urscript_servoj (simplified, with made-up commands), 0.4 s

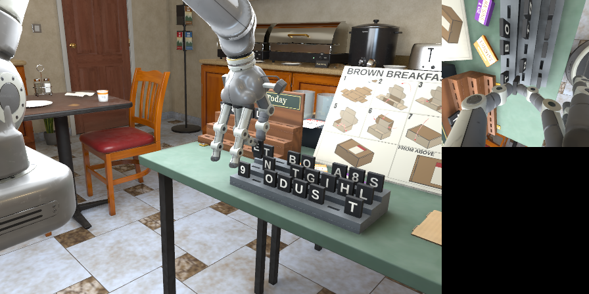R joints -37 28 -57 116 36 43 124, 609 -91 115, 33 -2 -95, -94 6 -33, 5, tips 0 -17 176, 30 115 165, 0 12 179, -30 113 166. Torso joints 654. Base. Camera -73 -571 340, 72 63 -29, 66 -75 1
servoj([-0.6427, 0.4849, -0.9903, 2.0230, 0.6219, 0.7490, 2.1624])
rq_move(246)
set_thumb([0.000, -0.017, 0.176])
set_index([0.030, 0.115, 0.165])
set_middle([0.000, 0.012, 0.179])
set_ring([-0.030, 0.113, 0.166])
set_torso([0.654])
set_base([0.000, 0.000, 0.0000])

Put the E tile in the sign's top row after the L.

servoj([-0.7308, 0.5149, -1.0480, 1.8720, 0.5414, 0.8452, 2.3012])
rq_move(255)
set_thumb([0.000, -0.013, 0.174])
set_index([0.030, 0.114, 0.166])
set_middle([0.000, 0.005, 0.176])
set_ring([-0.030, 0.112, 0.167])
